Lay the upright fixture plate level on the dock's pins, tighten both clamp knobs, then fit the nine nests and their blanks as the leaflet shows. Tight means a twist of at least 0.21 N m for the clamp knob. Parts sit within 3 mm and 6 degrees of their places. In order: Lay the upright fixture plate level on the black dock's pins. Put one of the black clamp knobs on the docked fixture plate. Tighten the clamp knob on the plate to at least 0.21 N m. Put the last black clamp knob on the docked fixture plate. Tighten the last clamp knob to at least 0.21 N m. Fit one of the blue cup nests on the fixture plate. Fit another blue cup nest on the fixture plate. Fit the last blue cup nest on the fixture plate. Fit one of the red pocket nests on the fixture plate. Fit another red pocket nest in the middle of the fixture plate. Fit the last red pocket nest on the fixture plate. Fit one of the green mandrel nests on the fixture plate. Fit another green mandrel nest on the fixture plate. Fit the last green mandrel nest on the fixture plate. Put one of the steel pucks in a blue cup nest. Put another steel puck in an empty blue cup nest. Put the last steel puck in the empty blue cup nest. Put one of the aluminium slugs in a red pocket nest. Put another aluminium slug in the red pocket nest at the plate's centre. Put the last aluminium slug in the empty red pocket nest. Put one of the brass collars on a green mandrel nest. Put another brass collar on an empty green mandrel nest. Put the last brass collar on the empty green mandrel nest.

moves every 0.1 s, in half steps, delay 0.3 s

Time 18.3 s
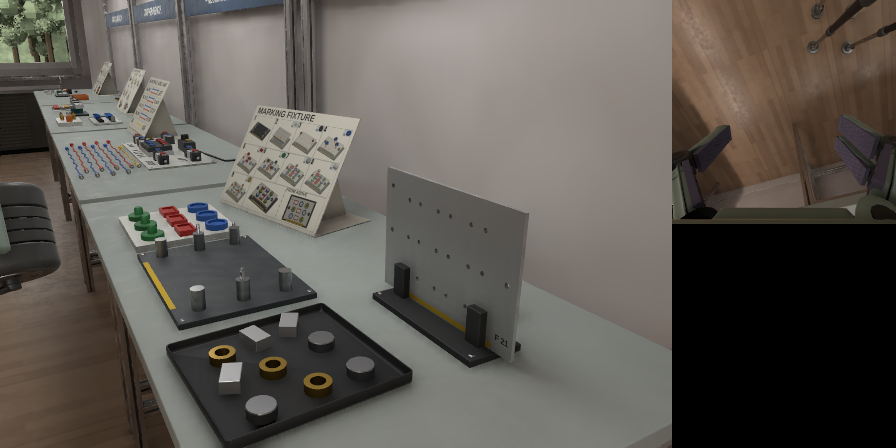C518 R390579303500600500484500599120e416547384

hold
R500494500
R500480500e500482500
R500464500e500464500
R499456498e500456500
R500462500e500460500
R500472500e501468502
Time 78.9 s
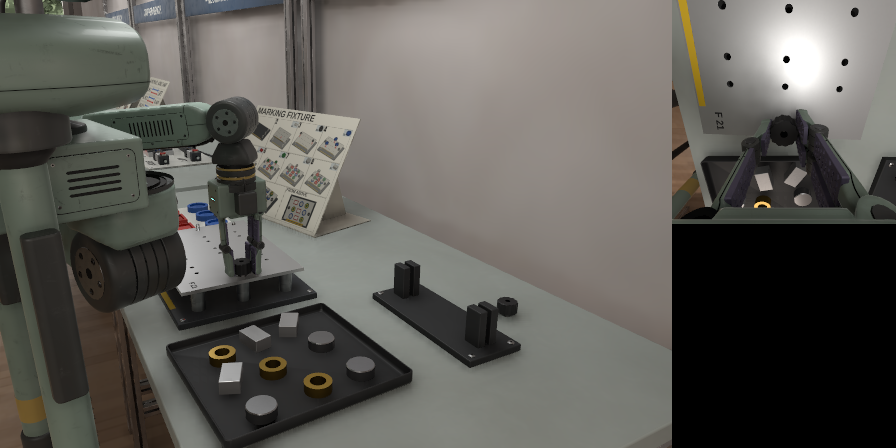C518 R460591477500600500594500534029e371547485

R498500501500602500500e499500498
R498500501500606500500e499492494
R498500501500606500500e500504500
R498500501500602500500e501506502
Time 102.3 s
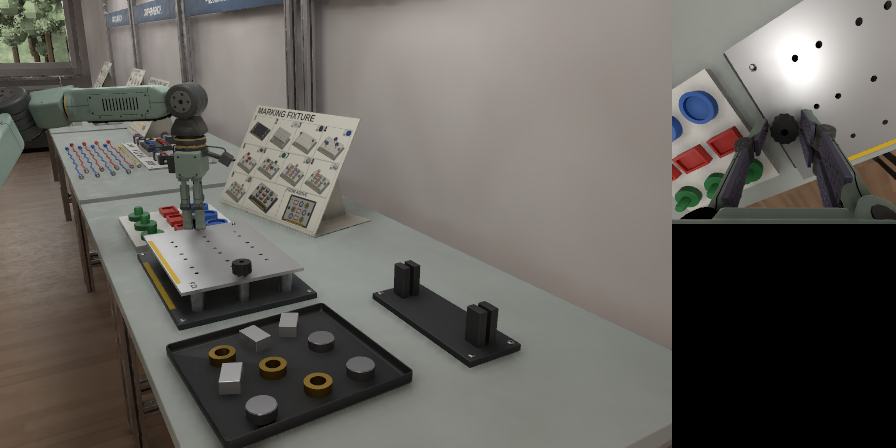C518 R426590538500600500511500401041e336536539

R500500500500392500500e500502500
R500500500500390500500e502498499
R500500500500392500500e501504502
R500500500500390500500e501502502
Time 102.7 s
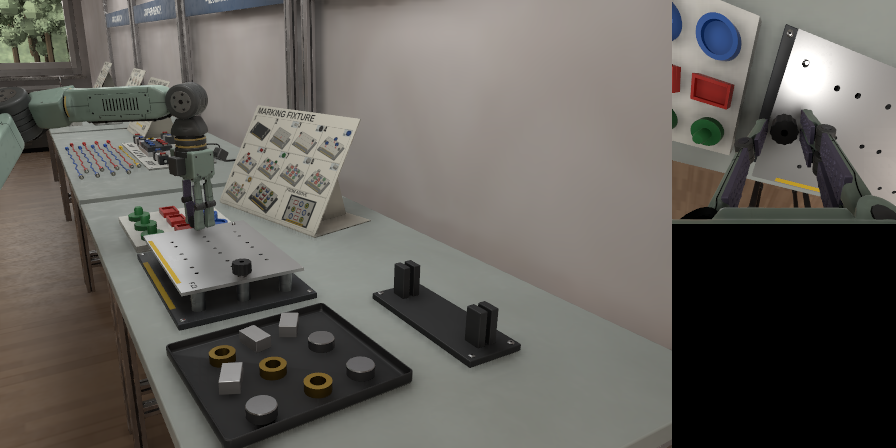C518 R426590538500600500586500449041e336536540

R500500500500392500500e499496498
R500500500500390500500e500502500
R500500500500390500500
R500500500500390500500e498474489
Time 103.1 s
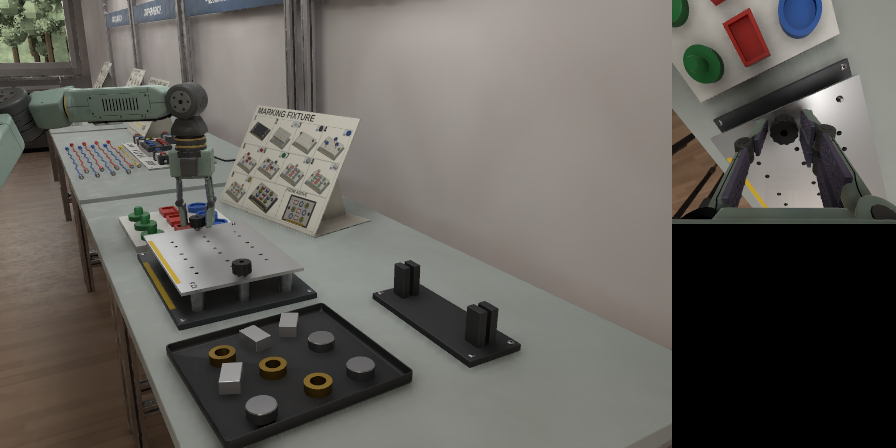C518 R426590538500600500596500527041e336536540

R500500500500400500500
R500500500500436500500
hold
hold
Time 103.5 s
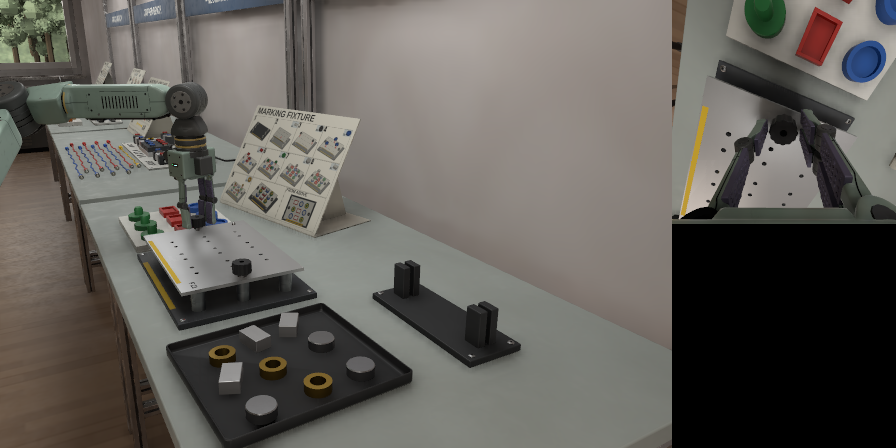C518 R426590538500600500555500583041e336533538

R500500500500500500478
hold
hold
hold
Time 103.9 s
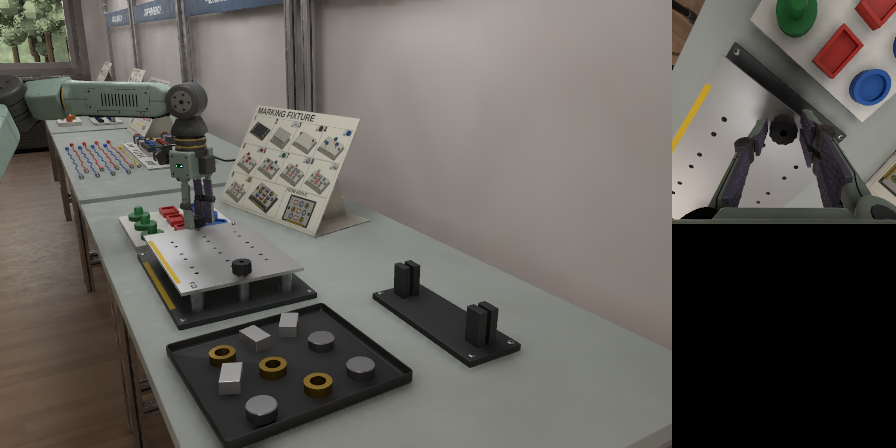C518 R426590538500600500538500592040e336530537

hold
hold
hold
hold
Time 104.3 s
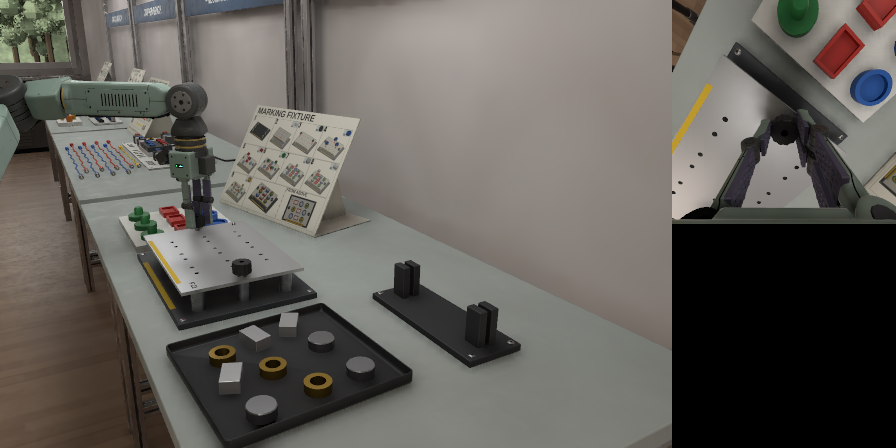C518 R426590538499600500538501592030e336530537

hold
hold
R501500502500546500500
R501500502500592500500
R501500502500610500500
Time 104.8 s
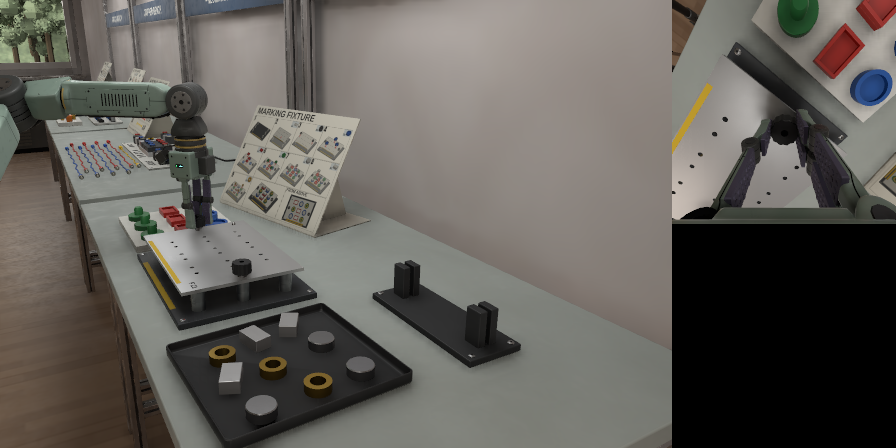C518 R426590538499600500538501592030e336530537

R501500502500610500500
R501500502499610498500e505544516
R501500502500610500500
R501500502500608500500
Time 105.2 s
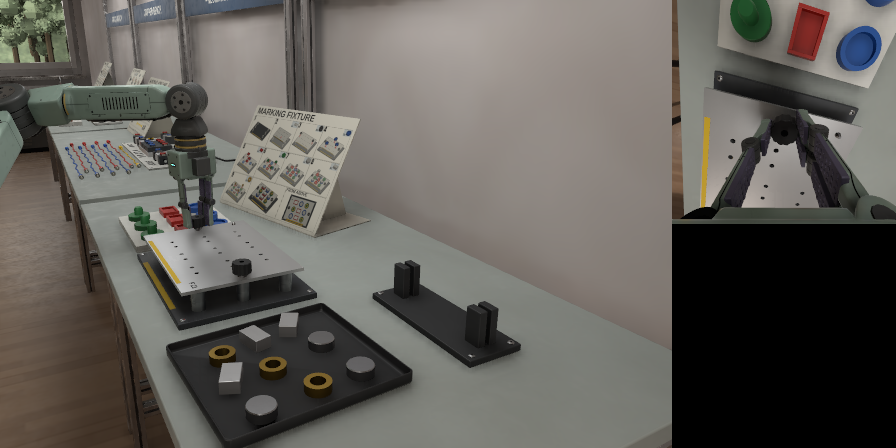C518 R426590538499600500586501552030e336537540

R500500500500610500500
R500500500500610500500e502510503
R500500500500610500500e501504502
R500500500500612500500e501506502
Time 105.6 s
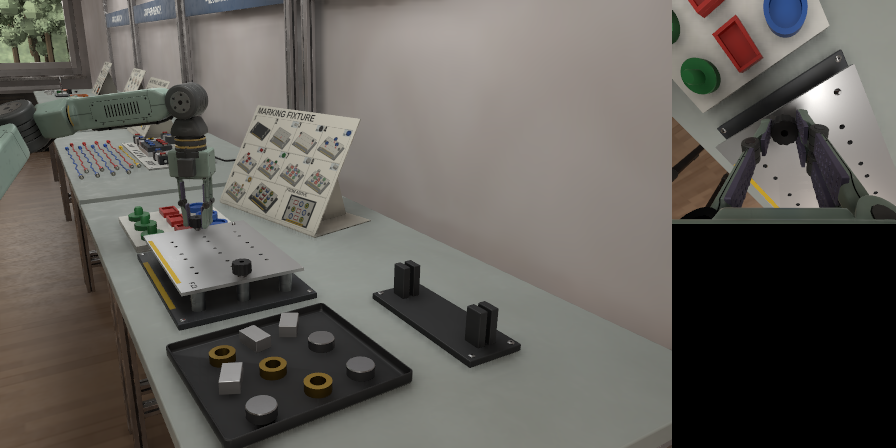C518 R426590538500600500599500483030e337543542

R500500500500610500500e499496498
R500500500500608500500
R500500500500610500500e500498500
R498500501500610500500e499494498
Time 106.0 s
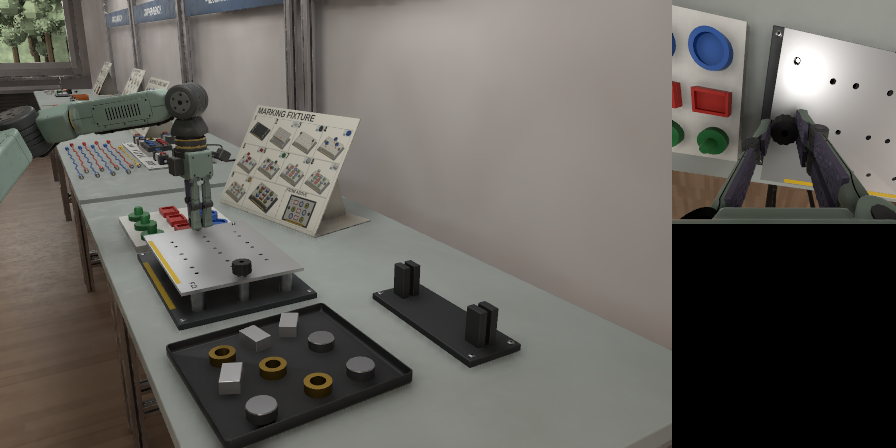C518 R426590538500600500555500416030e338546543

R498500501500608500500
R498500501500608500500e499496498
R498500501500608500500
R498500501501610502500e501504502
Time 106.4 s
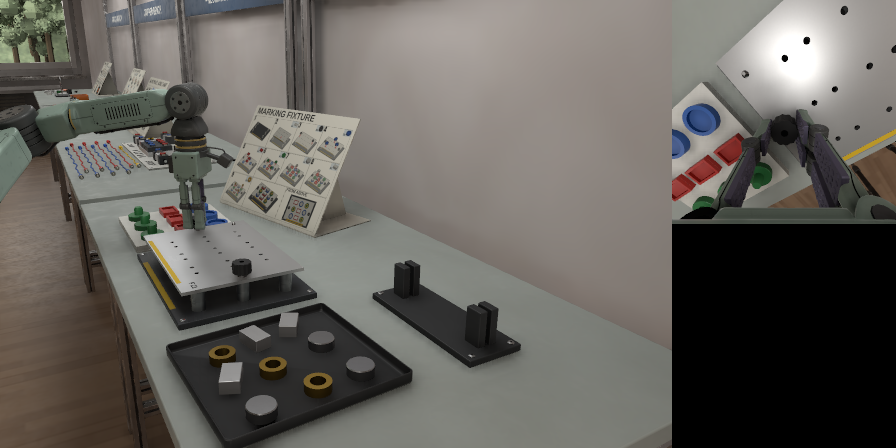C518 R426590538500600500466500406030e338546543

R498500501501610502500e499492498
R498500501500610500500
R498500504500608500500e502498499
R498500504501610502500e499494498
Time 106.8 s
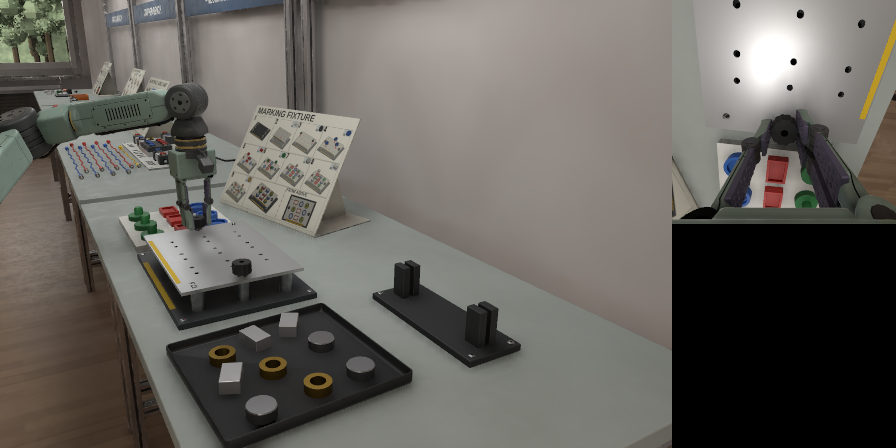C518 R426590538500600500408500460030e338545543

R499500503502610499500
R499500503500610500500e499496498
R499500503500610500500e501490497
R500500504502610499500
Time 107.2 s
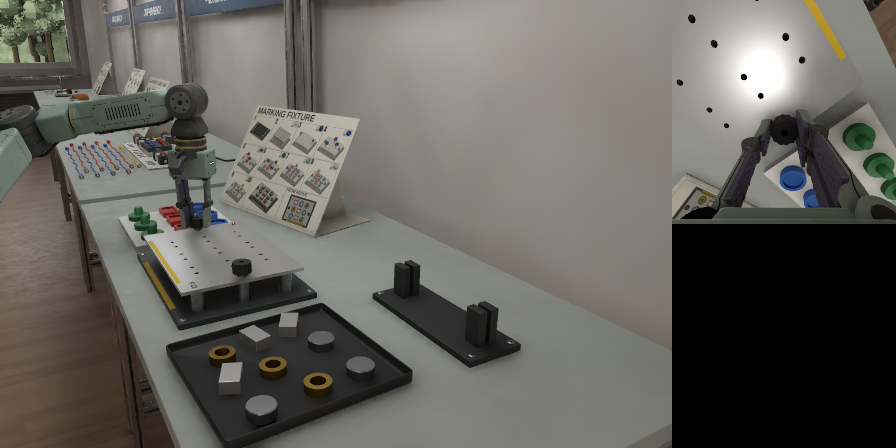C518 R426590538500600499405500530030e338545543

R500500504502600499514
R500500504502564499511
R500500504502522499500
R500500500500504500500
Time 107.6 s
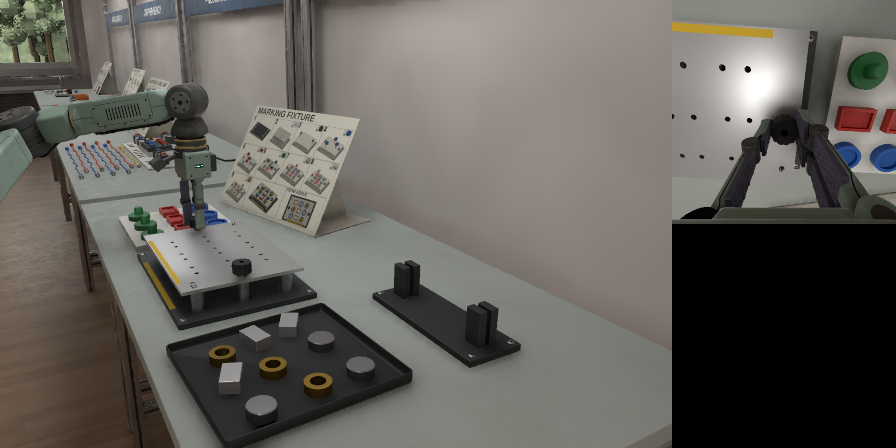C518 R426590538500600499466501594030e338548544

R499500498500492500500
R502500499500454500500
R500500500500414500500
R500500500500394500500
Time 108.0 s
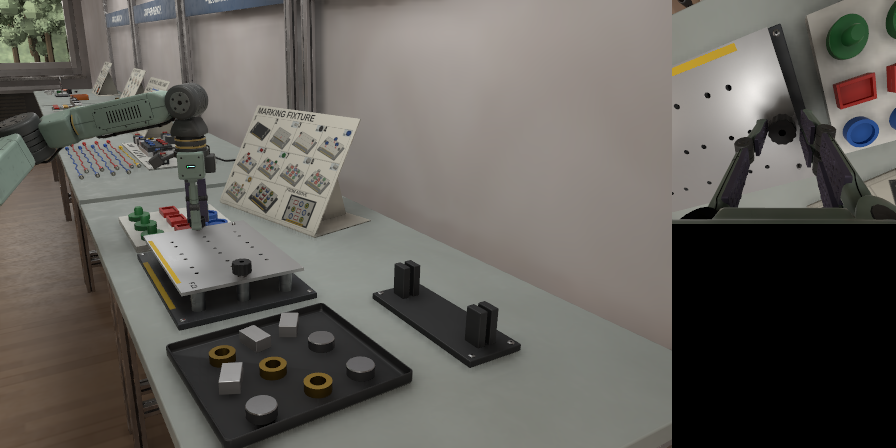C518 R426590538500600500484500599041e338549544

R500500500500390500500
R500500500500390500500e493462488
R500500500500390500500
R500498500500388500500
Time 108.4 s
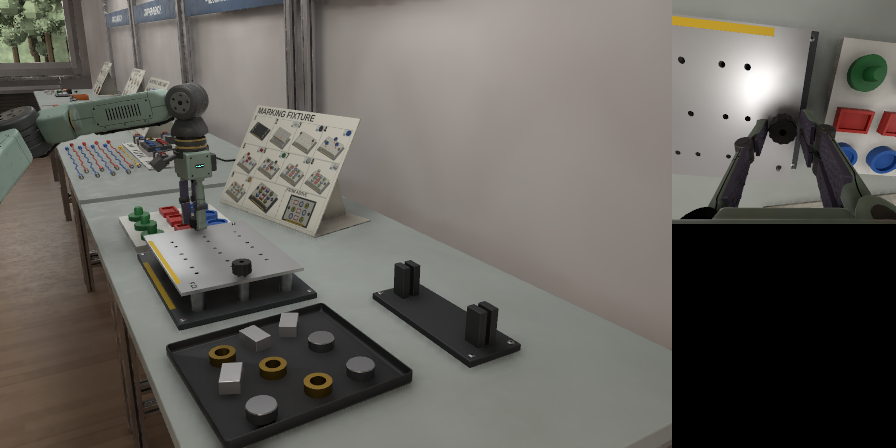C518 R426590538500600500428500570041e337543542

R500500500500390500500e496482493
R500500500502392499500e496496498
R500500500500392500500e496496498
R500500500500390500500e498502501
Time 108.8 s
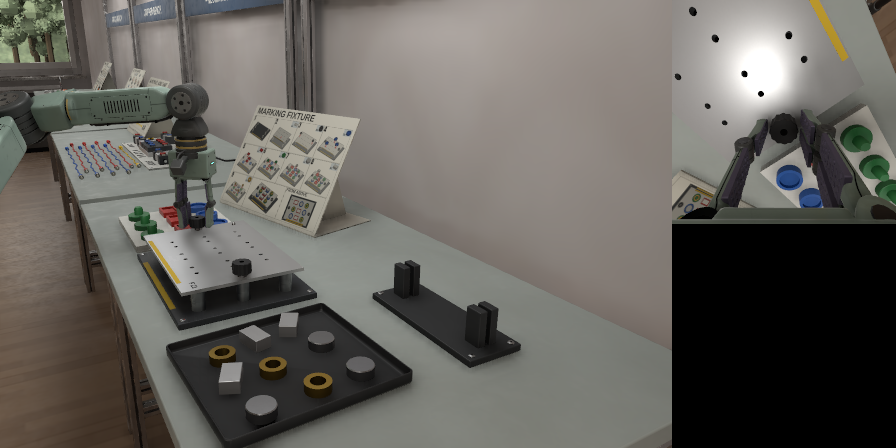C518 R426590538499600500400499495041e337536540

R500500500500388500500
R500500500500390500500e498504501
R500500500500390500500e497502499
R500500500500392500500e499508503
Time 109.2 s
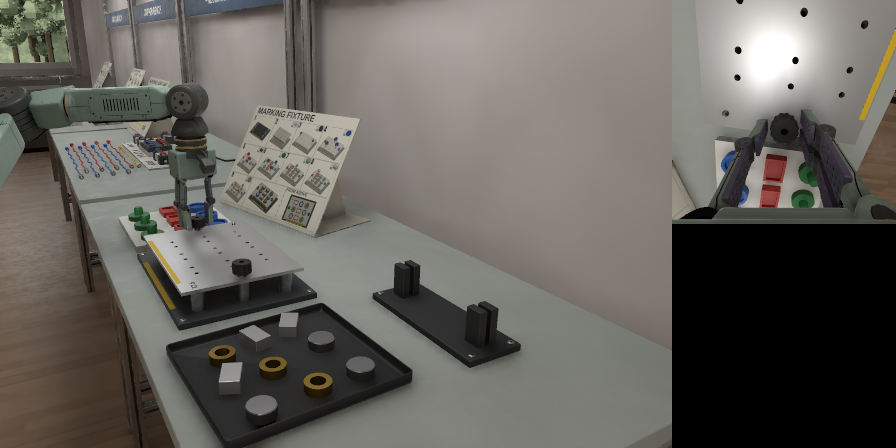C518 R426590538499600500427499431041e336536540

R500500500500390500500e498500501
R500500500502392499500e498502501
R500500500500392500500e500500500
R500500500500390500500e501494497
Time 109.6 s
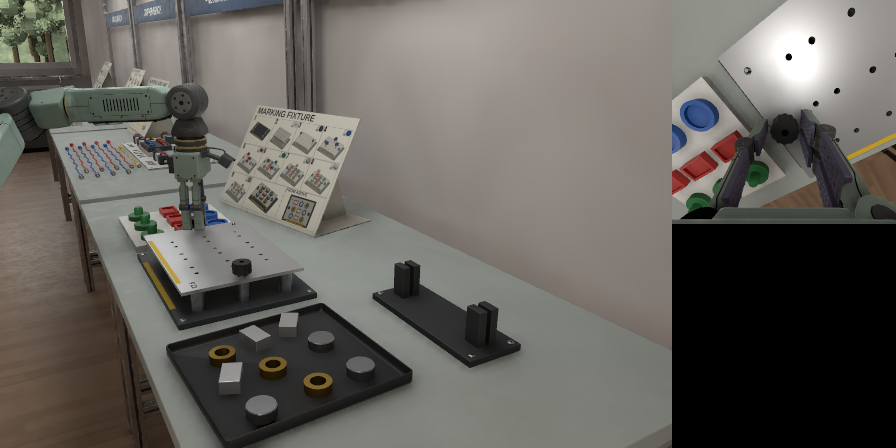C518 R426590538499600500502500400041e336536540

R500500500500390500500e500500500
R500500500500390500500
R500500500500390500500e503502501
R500500500500390500500e500502500
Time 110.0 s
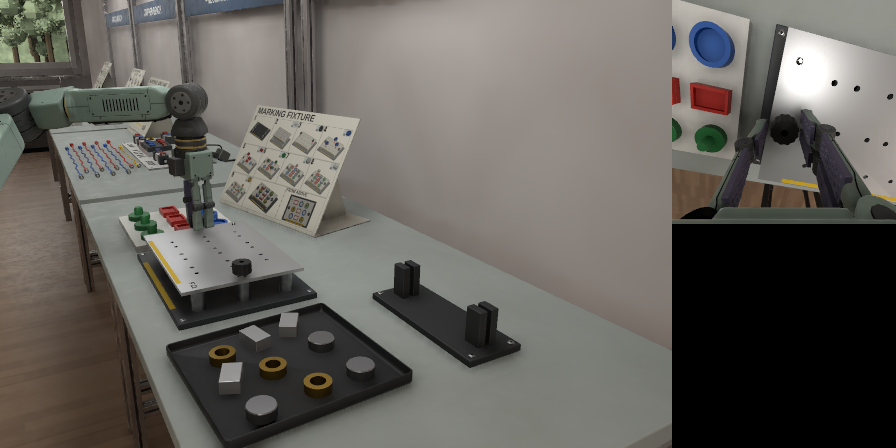C518 R426590538500600500573500432041e336536540

R500500500500392500500e500510504
R500500500500390500500e500500500
R502500499500390500500
R500500500500390500500e501494497
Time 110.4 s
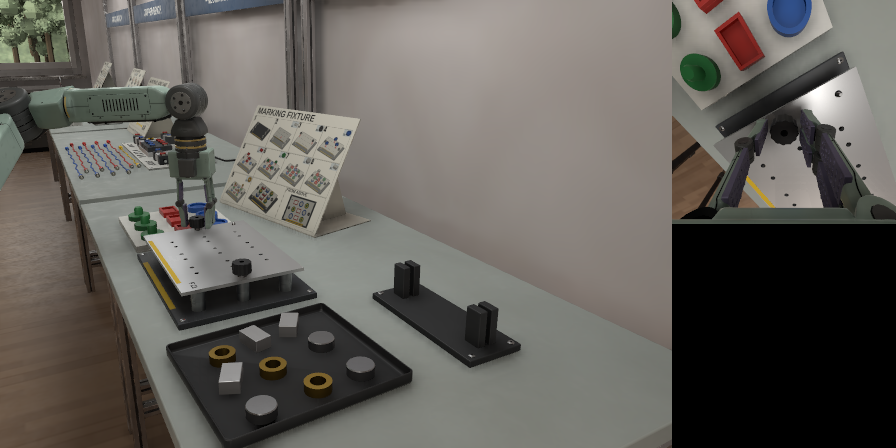C518 R426590538500600500600500507041e336536539

R500498500500398500500e498502501
R500502500500436500500
hold
hold
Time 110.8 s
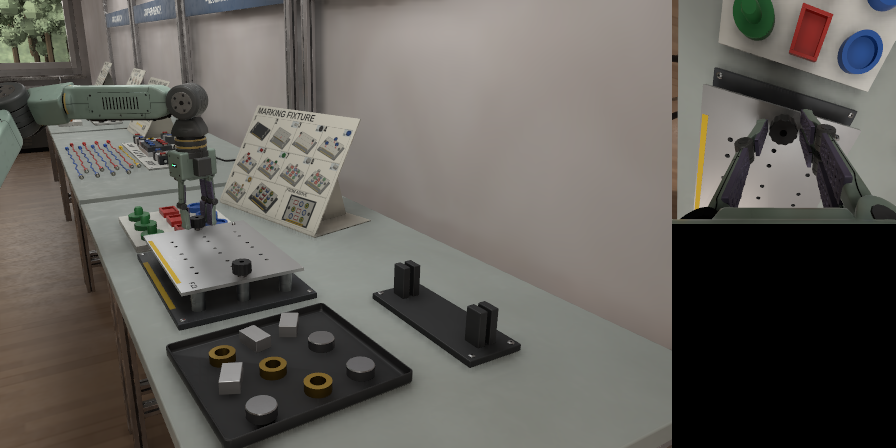C518 R426590538500600500563500578041e336535539

R500500500500500500478
hold
hold
hold
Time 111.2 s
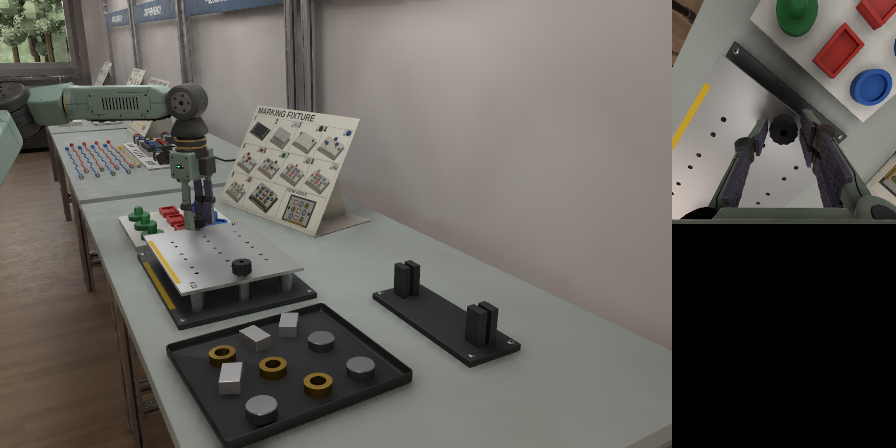C518 R426591538500600500538500592041e336534539

hold
hold
hold
hold
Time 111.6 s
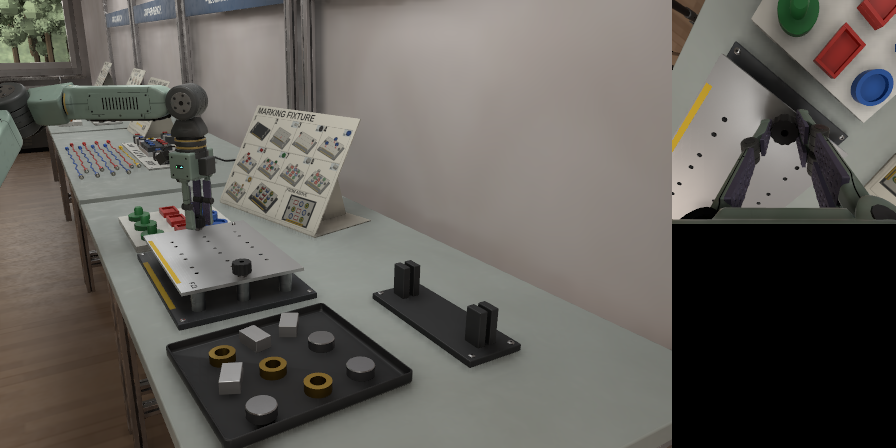C518 R426591538499600500538500592030e336534539

hold
hold
R502500503500546500500
R502500503500592500500
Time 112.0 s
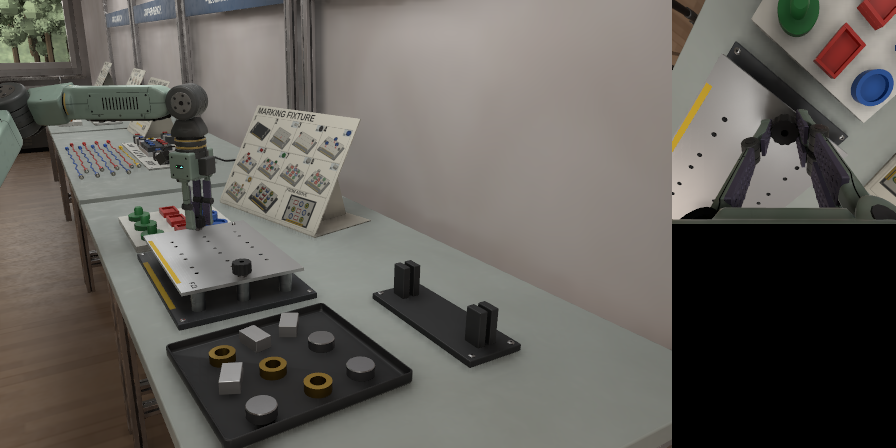C518 R426591538499600500538500592030e336534539

R501500502499610498500
R501500502499610498500e502542515
R501500502500608500500
R501500502500610500500
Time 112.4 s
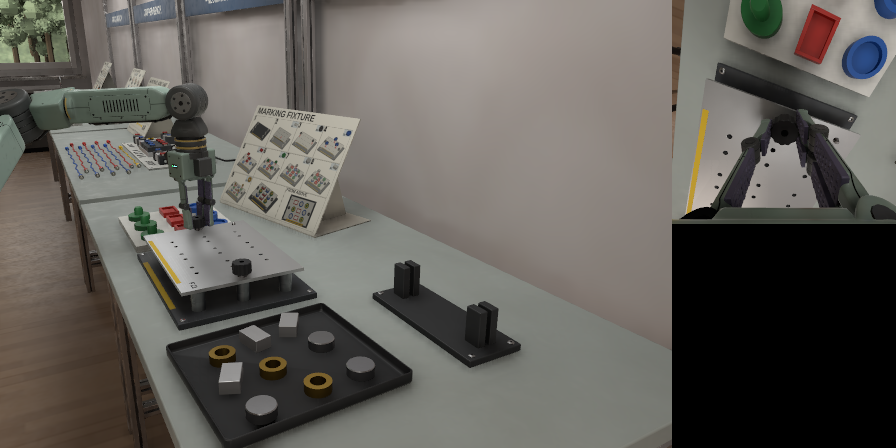C518 R426591538499600500573500568030e336537540

R501500502500610500500e503516505
R501500502500612500500e501506502
R501500502500610500500
R501500502500610500500e499496498
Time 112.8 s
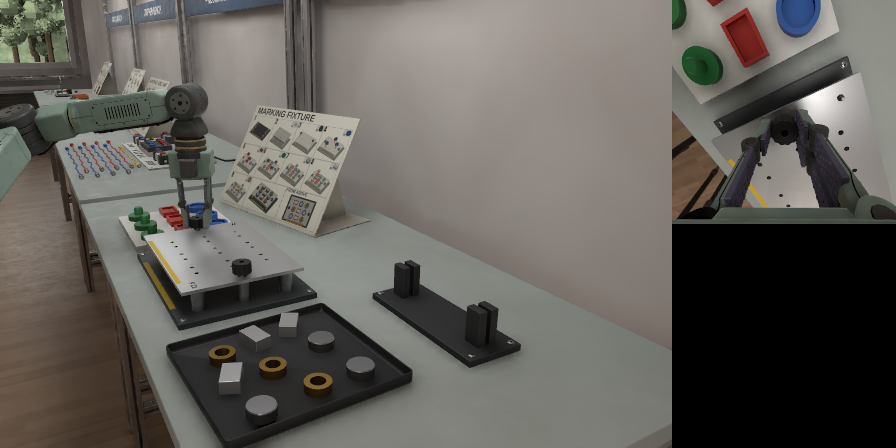C518 R426591538500600500600500493030e337545543

R500500500500608500500
R500500500500610500500e503502501
R500500500500612500500e499492498
R500500500500610500500
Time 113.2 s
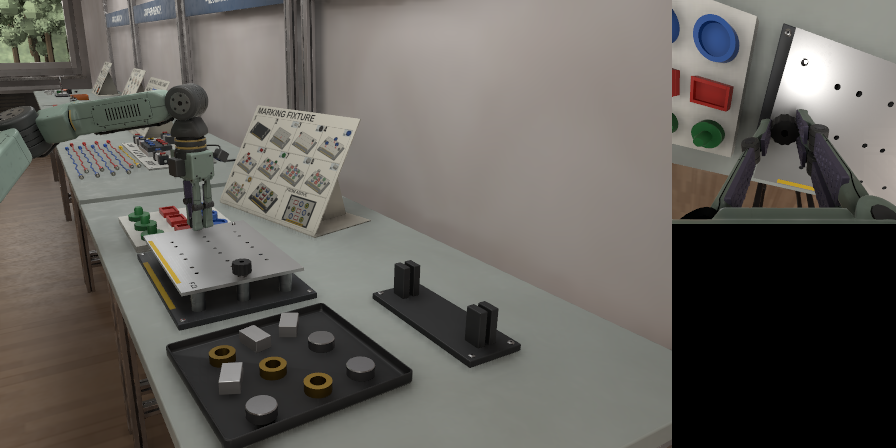C518 R426591538500600500556500417030e338546543

R500500500500610500500e500500500
R500500500500610500500e499494498
R498500501500608500500
R498500501500610500500e499496498
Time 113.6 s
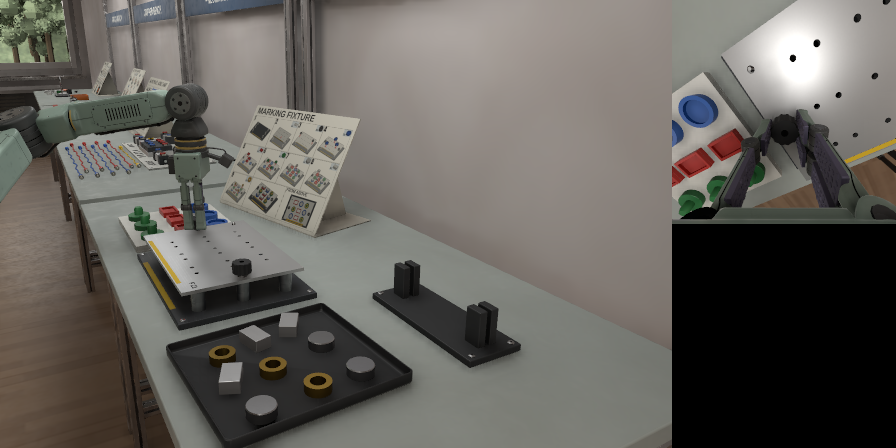C518 R426591538500600500486500401030e338546543

R498500501500610500500
R498500501500608500500e503504501
R498500501500610500500e496492498
R498500501500608500500
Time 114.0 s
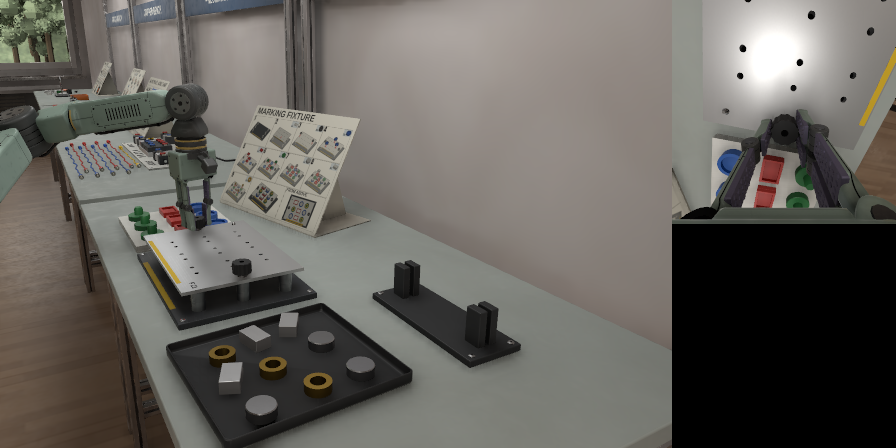C518 R426591538500600500419500442030e337546543

R498500501500608500500e500500500
R499500503500610500500e496492498
R499500503502612499500
R499500503502610499500e498504501
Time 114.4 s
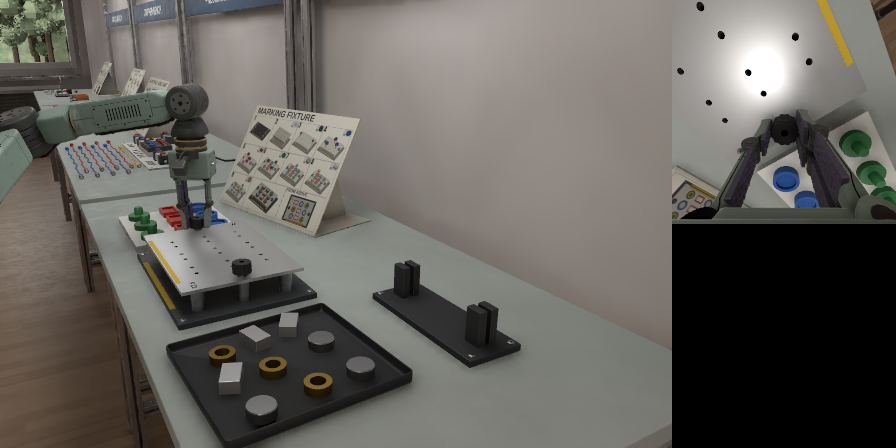C518 R426591538500600499402500519030e338546543

R499500503500608500500e499496498
R499500503502604499515
R499500503502562499511
R499500503500524500500
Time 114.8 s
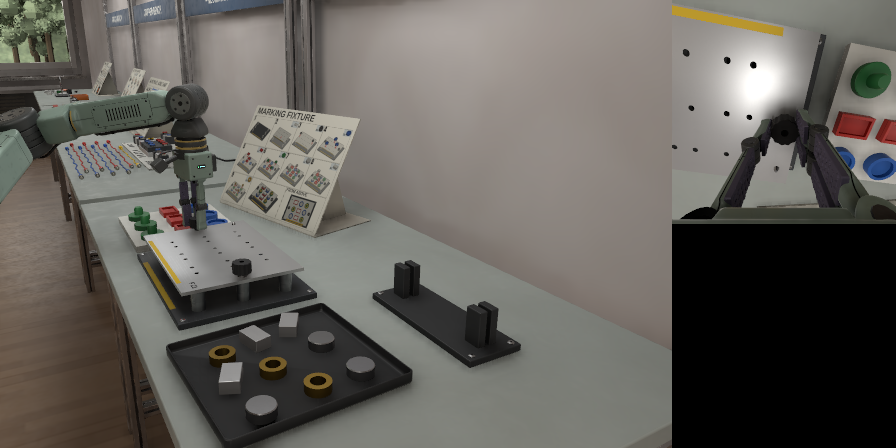C518 R426591538500600499448500585030e338546543

hold
R500500500500492500500
R500500500500454500500
R500500500500414500500
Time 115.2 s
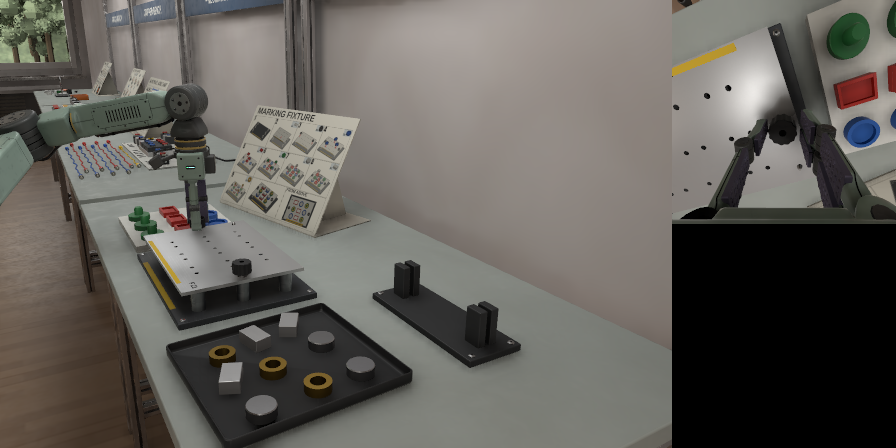C518 R426591538500600500484500599041e338548543

R500500500500392500500
R500500500500390500500e493460488
R500500500500390500500
R500498500500390500500
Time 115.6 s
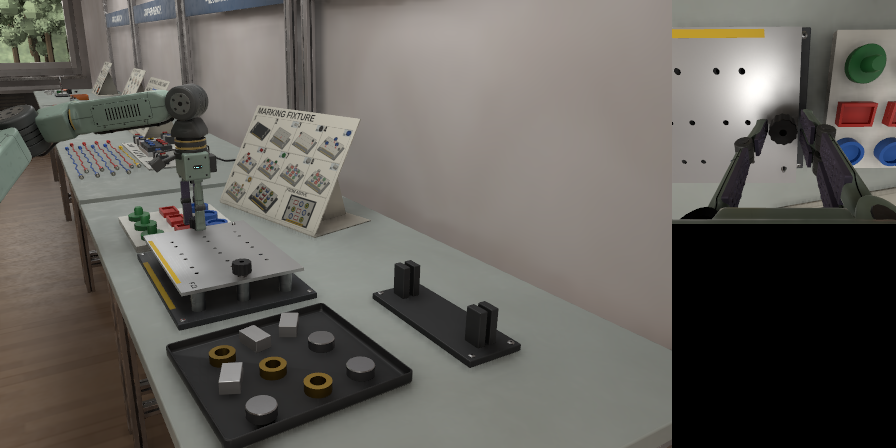C518 R426591538500600500444500583041e337545543

R500500500499392498500e496484493
R500500500500392500500e496496498
R500500500500392500500e499496498
R500500500500392500500e500502500
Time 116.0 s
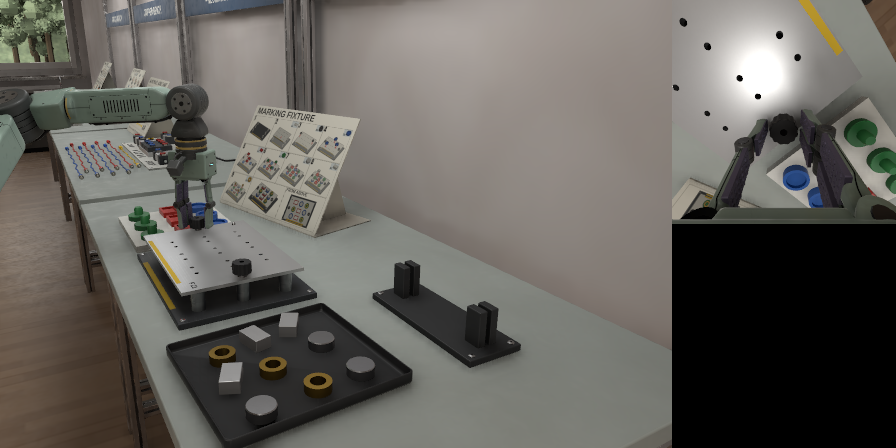C518 R426591538499600500401499515041e337537540

R500500500500392500500e498502501
R500500500500390500500e499508503
R500500500500390500500
R500500500500392500500e498504501
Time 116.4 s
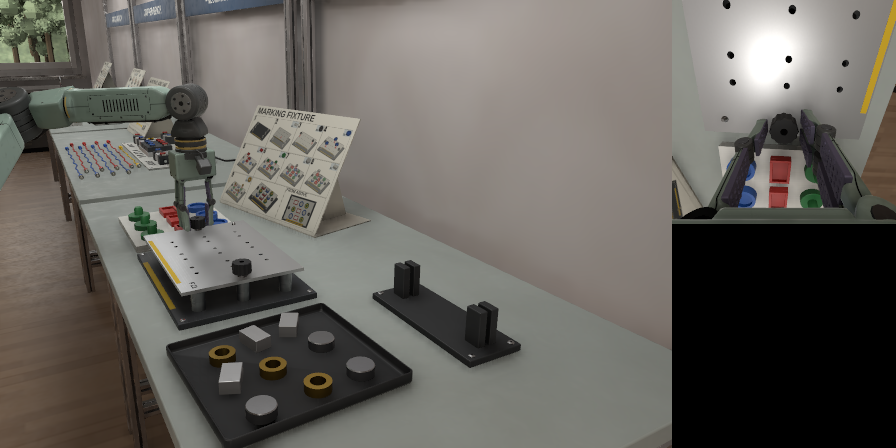C518 R426591538500600500427499432041e336536540

R500500500500388500500e500500500
R502500499500390500500e501502502
R500500500500390500500e500498500
R500500500500392500500e501494497
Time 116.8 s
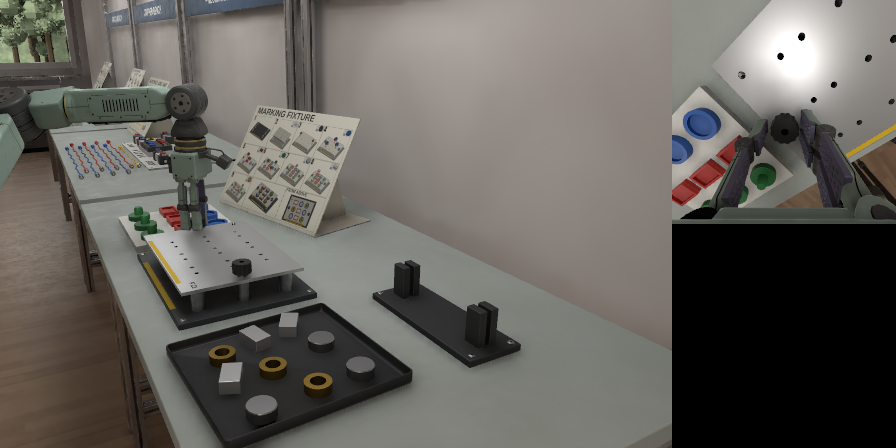C518 R426591538500600499490499400041e336536540

R500500500500392500500e500502500
R500500500500392500500e503502501
R500500500500390500500e502508503
R500500500500390500500
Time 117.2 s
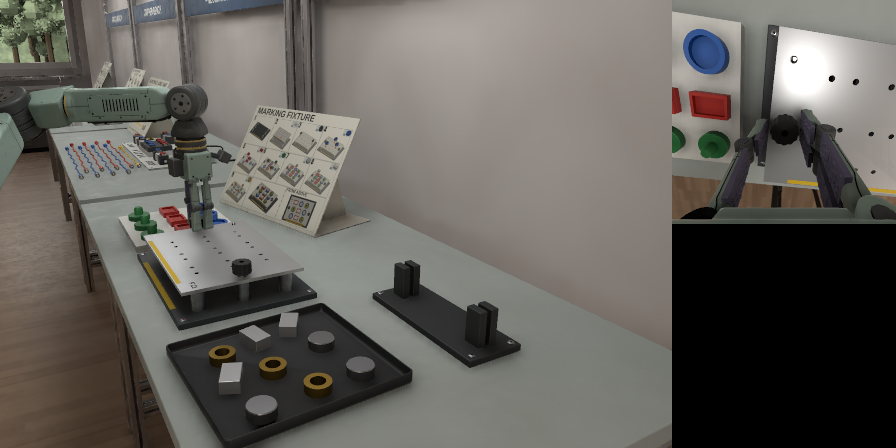C518 R426591538500600499566500425041e336536539

R500500500500390500500e503502501
R500500500500388500500e500500500
R500500500500390500500e501504502
R500500500500390500500e500500500
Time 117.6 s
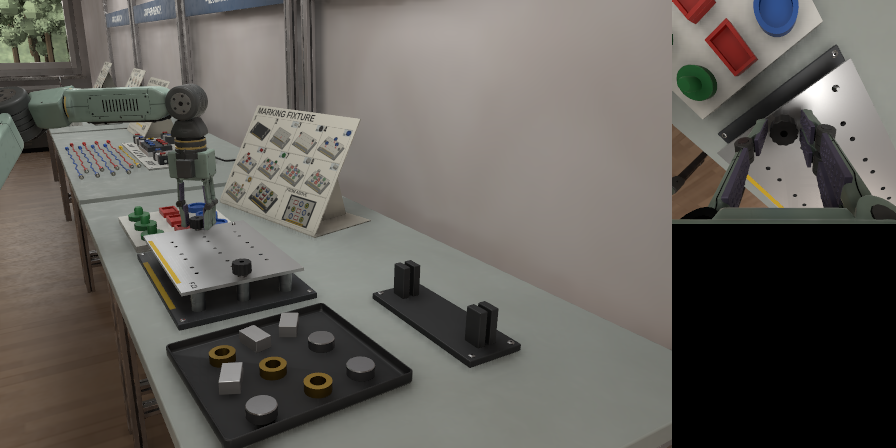C518 R426591538500600500600500496041e336536539

R500500500500390500500
R500500500500400500500
R500498500500436500500
R500500500
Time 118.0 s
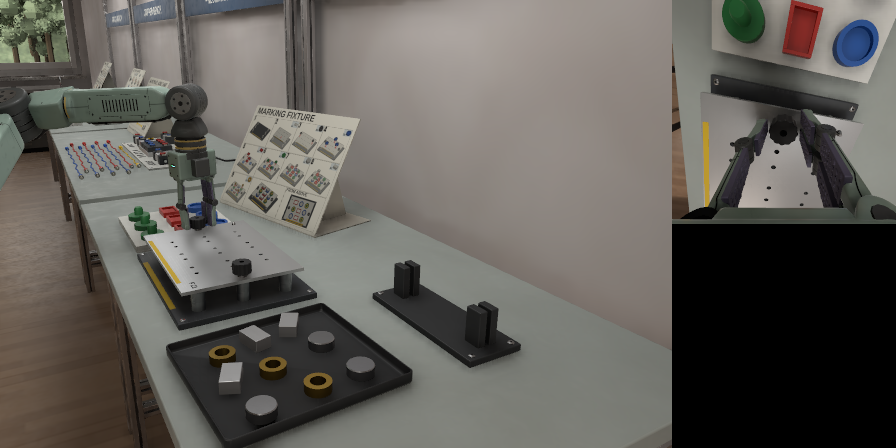C518 R426591538500600500563500578041e336535539

hold
R500500500500500500478
hold
hold
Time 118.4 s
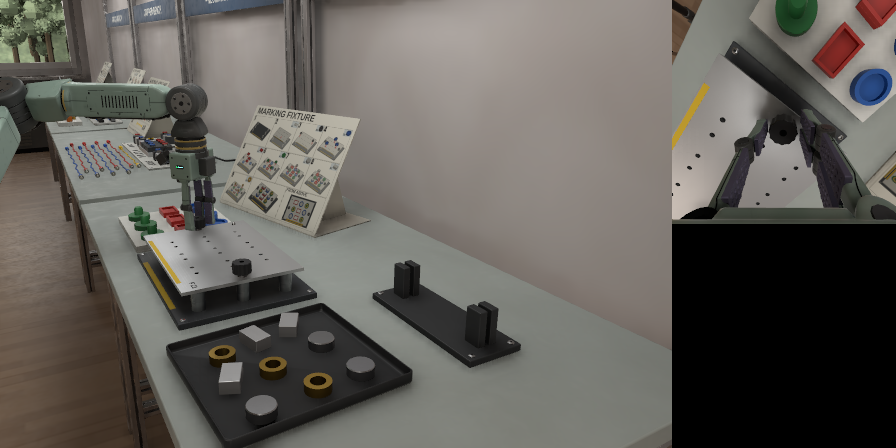C518 R426591538500600500538500592041e336531538

hold
hold
hold
hold
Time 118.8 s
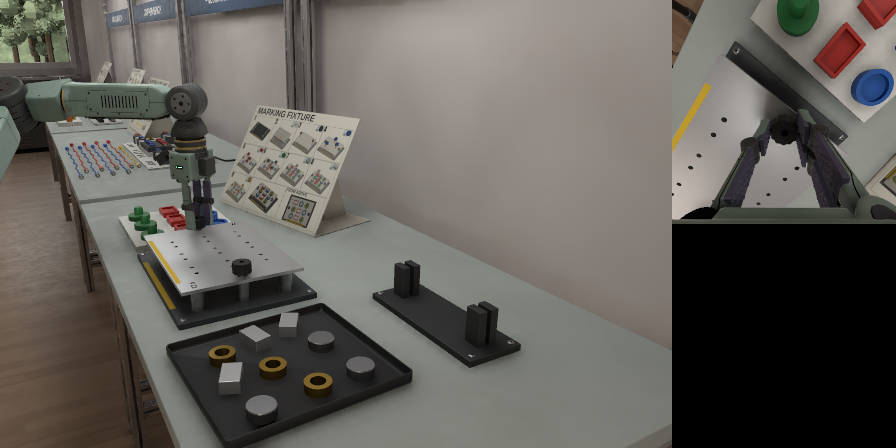C518 R426591538500600500538500592031e336531537

hold
hold
hold
R501500502500546500500e502524511
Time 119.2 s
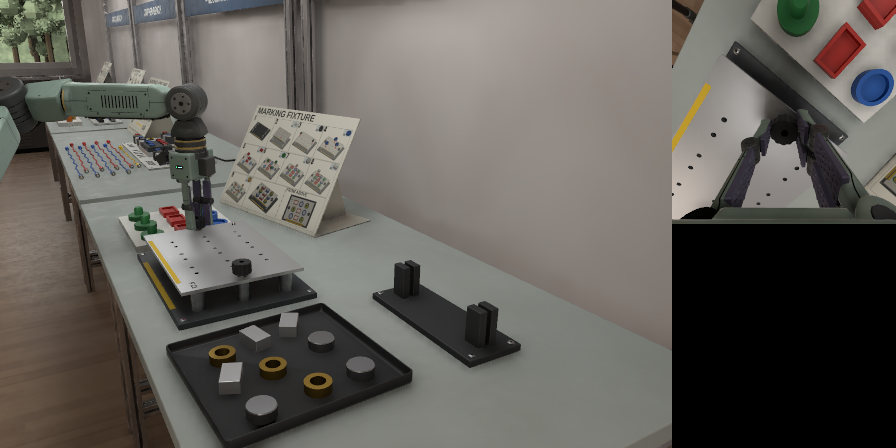C518 R426591538500600500538500592030e336531537

R501500502500592500500
R501500502500608500500
R501500502500612500500
R501500502500612500500
R501500502500610500500
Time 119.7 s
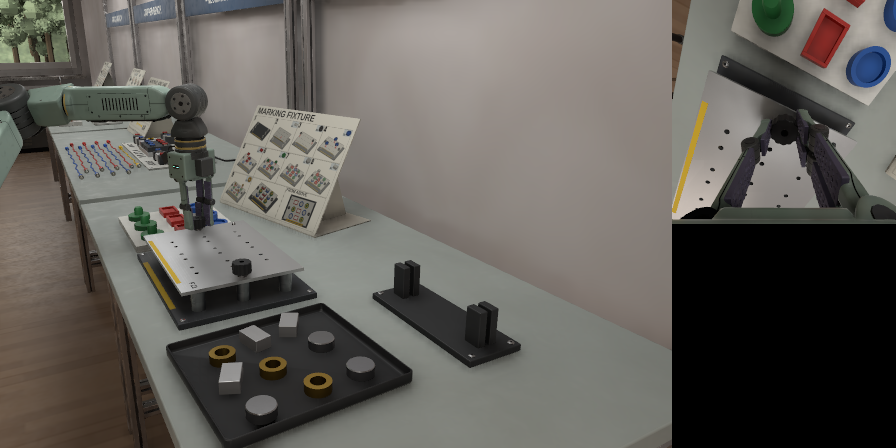C518 R426591538500600500565500576030e336535539

R501500502500612500500e508542514
R501500502500610500500e508530509
R501500502500608500500e500500500
R500500500500608500500
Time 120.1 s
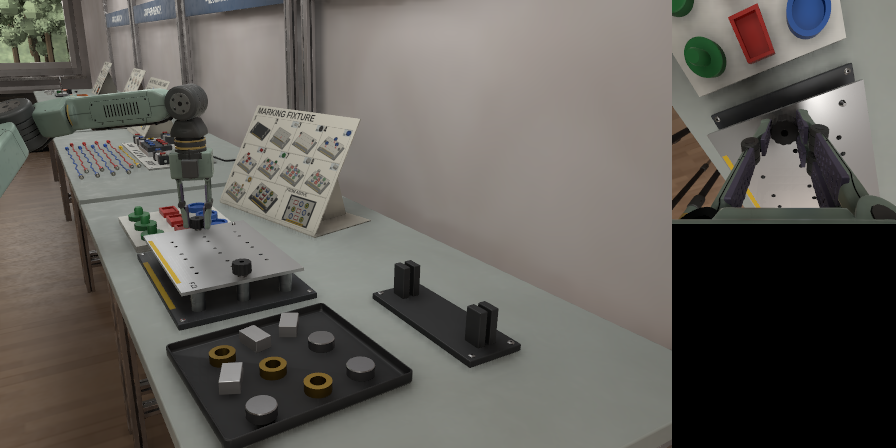C518 R426591538500600500600500503030e337543542

R500500500500608500500e500500500
R500500500500610500500e499494498
R500500500500610500500
R500500500500612500500e499496498
